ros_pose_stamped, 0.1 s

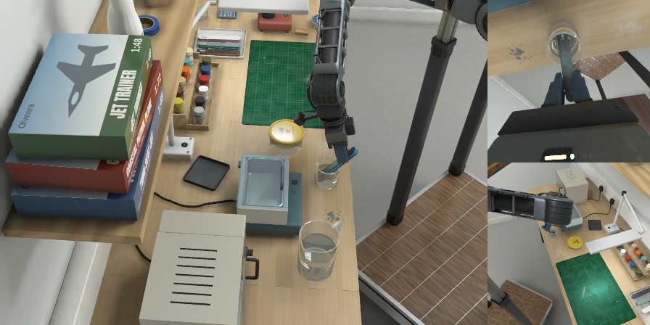R 596 -179 108, -21 19 -96, -71 -71 1, 21. Camera 1565 523 1245, -47 -53 -71, -75 66 1
pose: {position: {x: 0.5961, y: -0.1792, z: 0.1079}, orientation: {x: -0.914, y: 0.380, z: 0.134, w: 0.050}}
gripper: {position: 0.0211}

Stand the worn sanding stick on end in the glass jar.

pose: {position: {x: 0.5964, y: -0.1789, z: 0.1080}, orientation: {x: -0.914, y: 0.381, z: 0.134, w: 0.050}}
gripper: {position: 0.0431}
